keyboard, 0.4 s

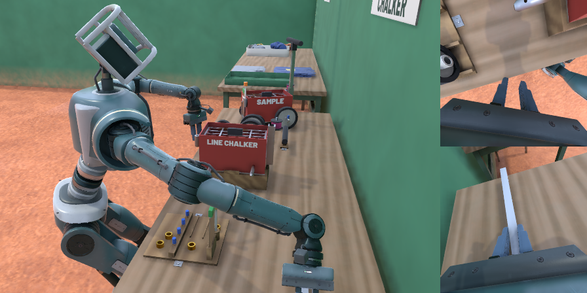R 188 666 600, -11 72 -69, -98 2 18, 18. L -107 634 1641, 7 100 -6, -65 0 -76, 24. Base. Camera 1459, 0 38 92, 100 0 0

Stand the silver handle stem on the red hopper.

R> d1 r48 w56 i6 l1 x18
